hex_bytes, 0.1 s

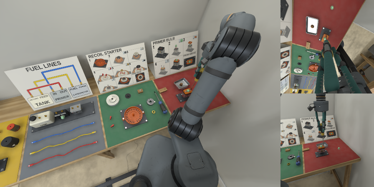R 365 532 475, -1 100 0, 99 1 -11, 32. Camera 772, 0 84 54, 100 0 0

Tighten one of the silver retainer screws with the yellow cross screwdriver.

802805800800800ADAE19
